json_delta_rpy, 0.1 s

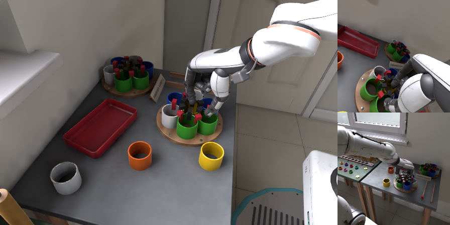R 515 -18 84, 5 -3 -100, 91 -42 6, 19, tips 21 38 177, 22 95 178, 9 62 105, -14 57 94, -30 55 84. Base. Camera 432 476 493, 25 -70 -67, -93 -37 5

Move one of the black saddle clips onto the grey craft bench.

{"arm": {"position": {"x": 0.9, "y": -0.4, "z": -5.9}, "grip": 0.07, "thumb": {"thumb_x": 0.4, "thumb_y": -6.4, "thumb_z": -1.0}, "index": {"index_x": 0.1, "index_y": 5.5, "index_z": -0.9}}}
